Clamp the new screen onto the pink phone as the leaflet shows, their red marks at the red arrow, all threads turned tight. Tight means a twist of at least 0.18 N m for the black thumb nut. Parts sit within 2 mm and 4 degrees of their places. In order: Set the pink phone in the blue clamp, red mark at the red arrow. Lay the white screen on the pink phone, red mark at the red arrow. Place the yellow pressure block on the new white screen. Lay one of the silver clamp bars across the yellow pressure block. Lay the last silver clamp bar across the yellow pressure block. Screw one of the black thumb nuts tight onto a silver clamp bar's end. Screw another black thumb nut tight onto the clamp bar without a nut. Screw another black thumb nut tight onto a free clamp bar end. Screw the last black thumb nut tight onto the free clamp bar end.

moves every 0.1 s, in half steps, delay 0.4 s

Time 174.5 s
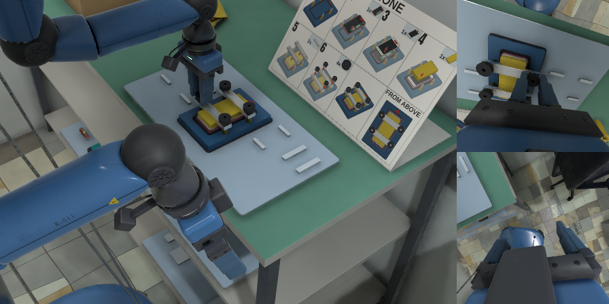C546 R499671376535593512537498407094e405635344 L486703497500600500455500589025e416639458

L499498499500616500500
L499498499500616500500
L499498499500616500500
L499498499500614500500
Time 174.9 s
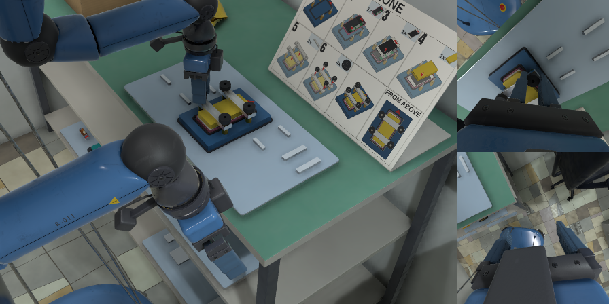C546 R499671376535593512537498407094e405635344 L486703497500600500540500591025e416639458

L499498499501614501500
L499498499501616501500
L499498499499616501500
L499498499499608501510
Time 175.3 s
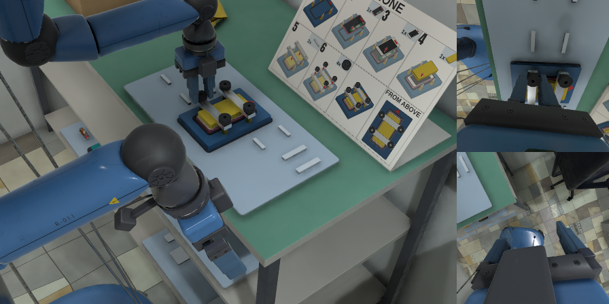C546 R499671376535593512537498407094e405635344 L486703497500600500593500537025e416639458

L499498499500570500508
L499498499500520500500
L499498499500456500500
L500500500500406500500
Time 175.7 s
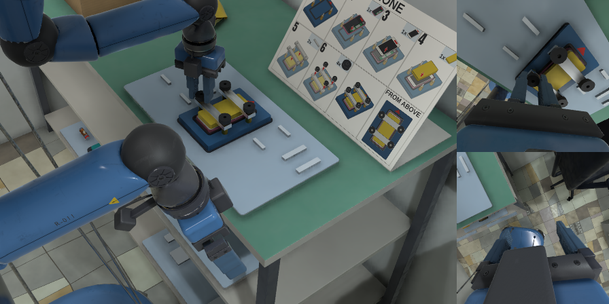C546 R499671376535593512537498407094e405635344 L486704497500600500582500443025e416639458

L501500501500388500500
L501500501500384500500
L500500500500382500500
L500500500500382500500
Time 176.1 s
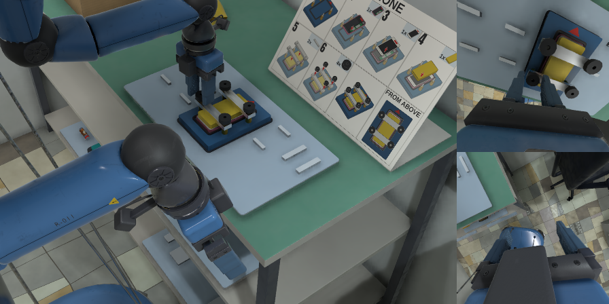C546 R499671376535593512537498407094e405635344 L485703496500600500584500446034e415639458

L500498500500384500500
L500498500500384500500
L500500500500382500500
L500500500500382500500
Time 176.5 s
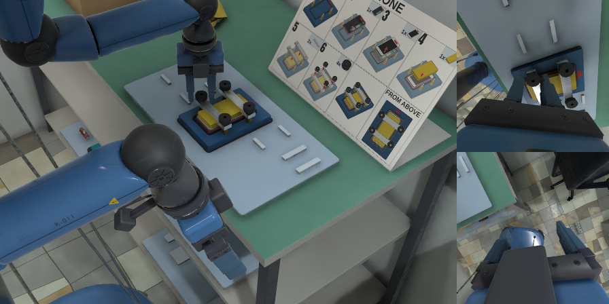C546 R499671376535593512537498407094e405635344 L485704497500600500595500532033e416639458

L500500500500384500500
L500500500500384500500
L500500500500384500500
L500498500500384500500
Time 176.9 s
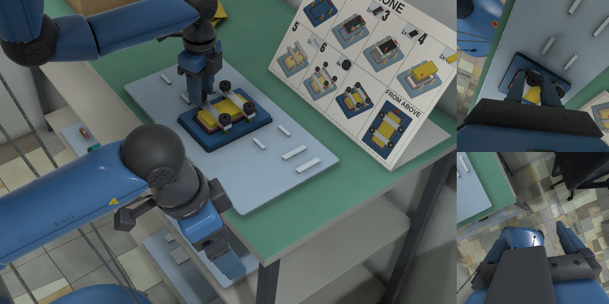C546 R499671376535593512537498407094e405635344 L485703497500600500544500590033e416639458

L500498500500382500500
L500500500501382499500
L499500499501384499500
L499500499500384500500
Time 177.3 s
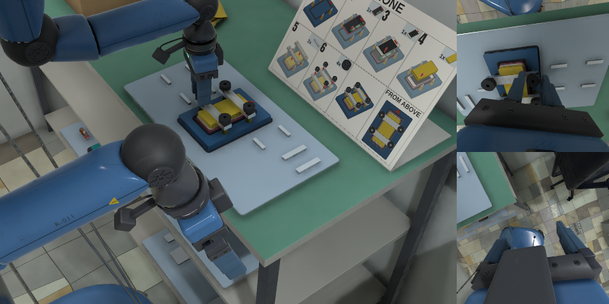C546 R499671376535593512537498407094e405635344 L486704497500600500448500586033e416639458

L500500500500382500500
L500500500500382500500
L500500500500384500500
L500498500500392500485
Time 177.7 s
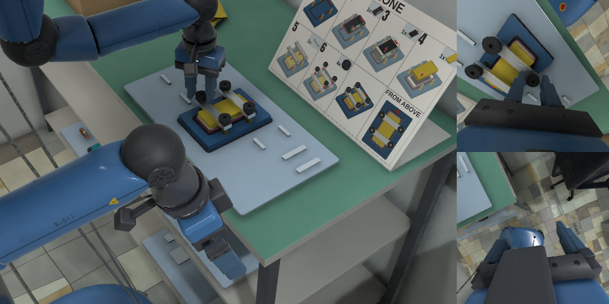C546 R499671376535593512537498407094e405635344 L485703496500600501401500513033e416639458

L500498500501434499500
L500500500501478499500
L500500500500496500500
hold
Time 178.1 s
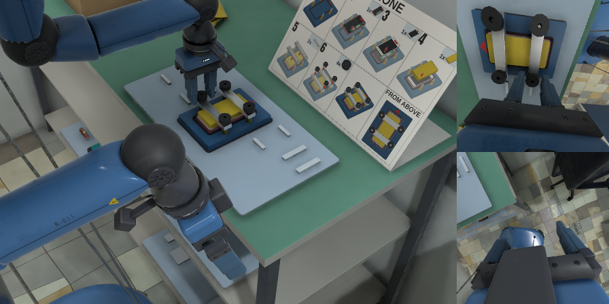C546 R499671376535593512537498407094e405635344 L485704496499600500428500431033e416639458

hold
L499500499499508501500
L499500499499550501500
L499500499499594501490
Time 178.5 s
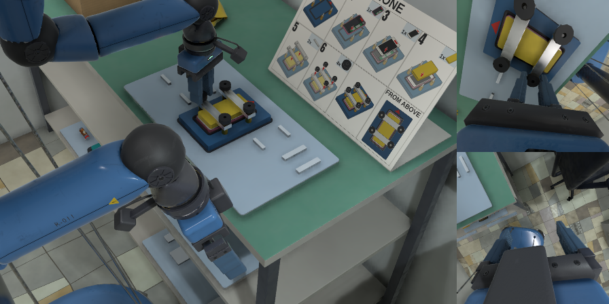C546 R499671376535593512537498407094e405635344 L486703497500600501443501418026e416639458

L499500499499612501500
L499500499499614501500
L499500499499616501500
L499500499499616501500
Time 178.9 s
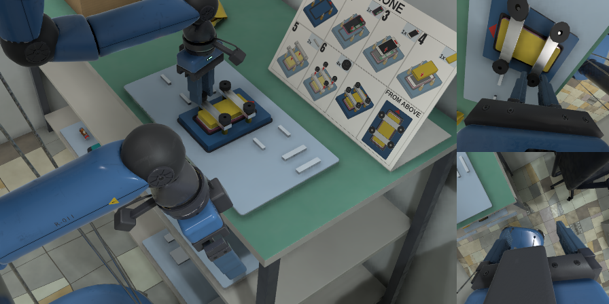C546 R499671376535593512537498407094e405635344 L486703497500600501423500436026e416639458

L500500500500616503500
L500500500500616503500
L500500500500616503500
L500500500500616503500
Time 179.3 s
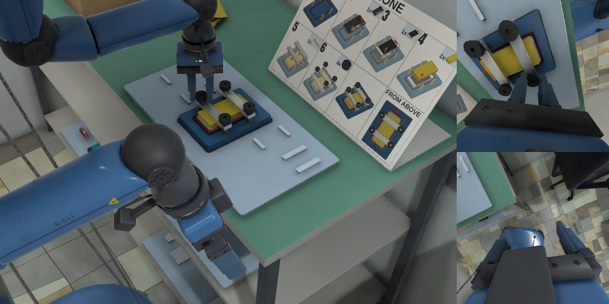C546 R499671376535593512537498407094e405635344 L486703497501600500402500518026e415639458

L500500500501616501500
L500500500501616501500
L500500500501616501500
L500500500500616500500
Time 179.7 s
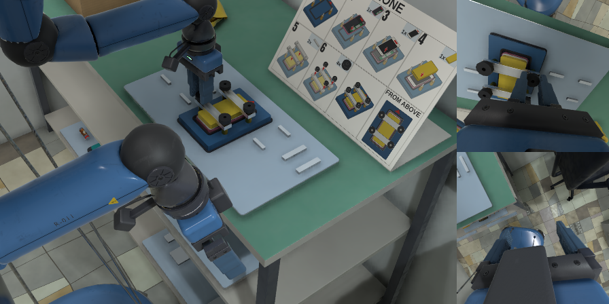C546 R499671376535593512537498407094e405635344 L485704497500600500452500588026e416639458

L500500497500616500500
L500500497500616500500
L500500497500616500500
L499500499500612500500
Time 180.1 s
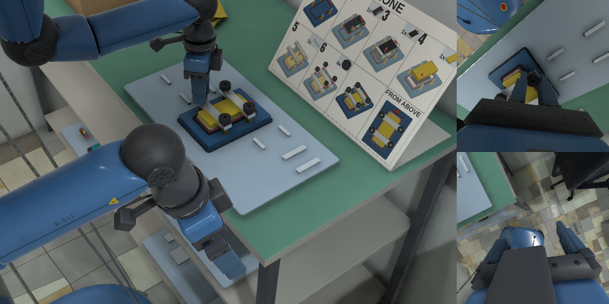C546 R499671376535593512537498407094e405635344 L485704497500600500538500592026e416639458

L499500499500588500500
L500500500500558500490
L500500500500530500500
L500500500500512500500
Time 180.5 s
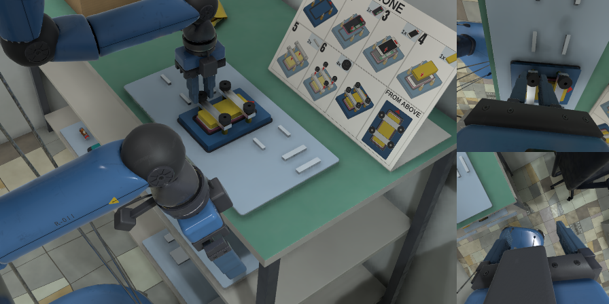C546 R499671376535593512537498407094e405635344 L486704497500600500595500530025e416639458

hold
hold
hold
hold
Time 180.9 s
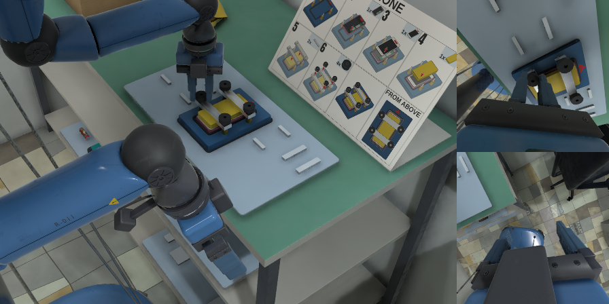C546 R499671376535593512537498407094e405635344 L486704497500600500600500495024e416639458

L500500500500526500500
L500500500500546500511
L500500500500534500500
L500500500500514500500
hold
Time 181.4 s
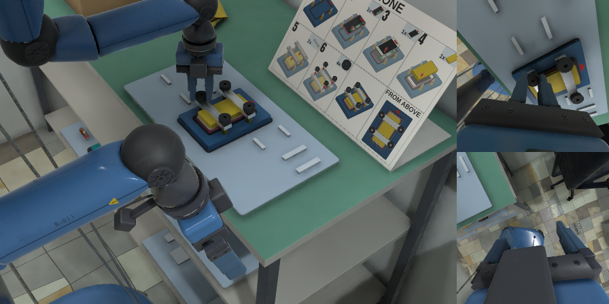C546 R499671376535593512537498407094e405635344 L486704497500600500599500488024e416639458

L500496500
L500482500500502500500
L499466501500502500540
L494448508500500500540
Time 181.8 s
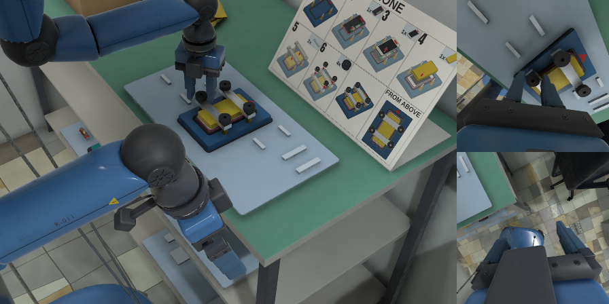C546 R499671376535593512537498407094e405635344 L486704497500600500596500473035e416639458

L487436521500500500540
L475434546500500500530
L463440568
L457446579
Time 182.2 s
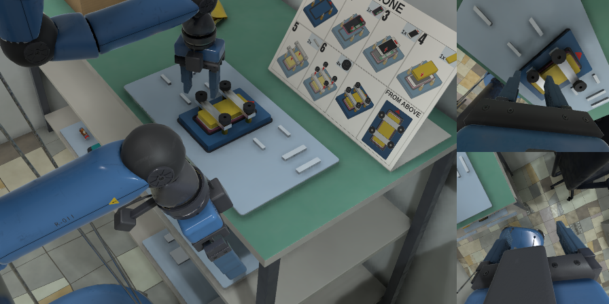C546 R499671376535593512537498407094e405635344 L485696497500600500596500472064e415639458

L457448579
L463456568
L470464556
L479472542
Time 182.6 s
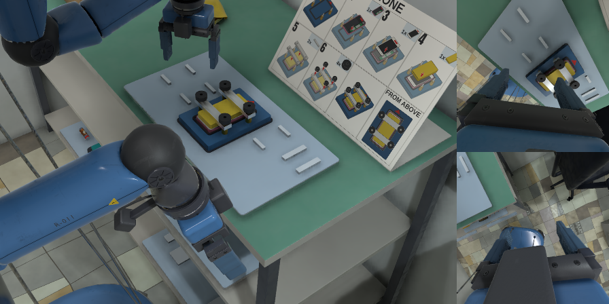C546 R499671376535593512537498407094e405635344 L478683511501600500596499472094e417639459

L486480529
L493492513
L498498504
hold
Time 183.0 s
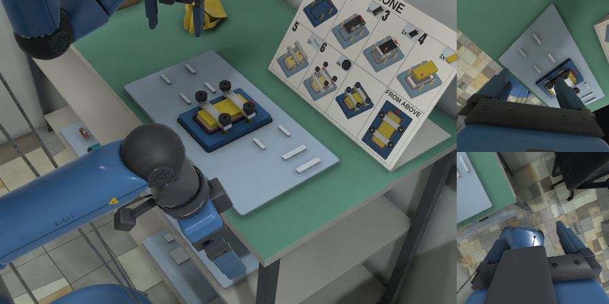C546 R499671376535593512537498407094e405635344 L471675523501600500596499472094e421638464

hold
hold
hold
hold
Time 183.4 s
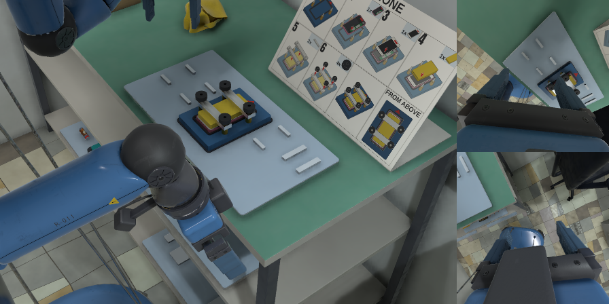C546 R499671376535593512537498407094e405635344 L470674525500600500596500472094e422638465

hold
hold
hold
hold
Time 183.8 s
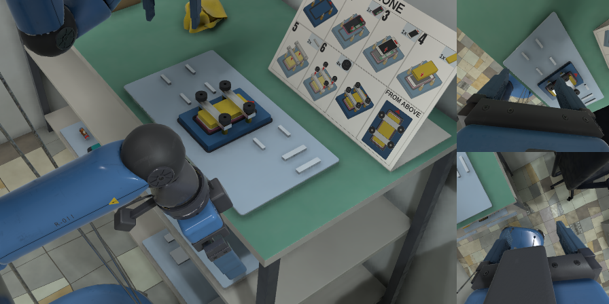C546 R499671376535593512537498407094e405635344 L470674525500600500596500472094e422638465

hold
hold
hold
hold
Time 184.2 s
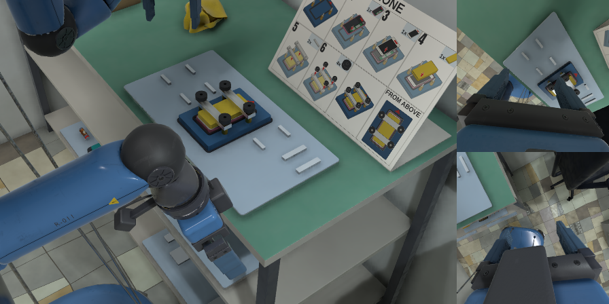C546 R499671376535593512537498407094e405635344 L470674525500600500596500472094e422638465

done
